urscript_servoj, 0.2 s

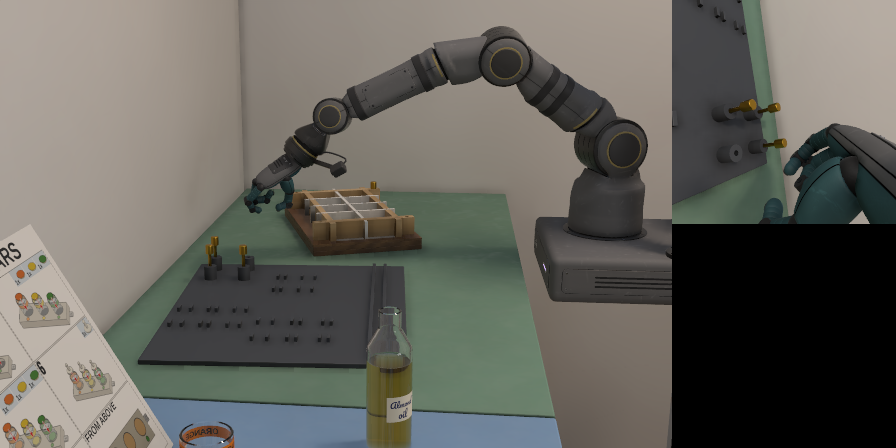R joints -17 45 -16 73 19 22 -43, 676 61 949, 19 -33 -93, 87 50 0, 15, tips 14 20 90, 14 59 91, 5 37 63. Torso joints 550. Base. Camera 368 1724 1370, 11 -96 -25, -99 -11 -1
servoj([-0.2991, 0.7844, -0.2860, 1.2671, 0.3387, 0.3890, -0.7495])
rq_move(206)
set_thumb([0.014, 0.020, 0.090])
set_index([0.014, 0.059, 0.091])
set_middle([0.005, 0.037, 0.063])
set_torso([0.550])
set_base([0.000, 0.000, 0.0000])

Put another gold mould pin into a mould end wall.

servoj([-0.3700, 0.9570, -0.3031, 1.0022, 0.3265, 0.4808, -0.6804])
rq_move(207)
set_index([0.014, 0.060, 0.091])
set_middle([0.005, 0.036, 0.062])
set_base([0.000, 0.000, 0.0001])
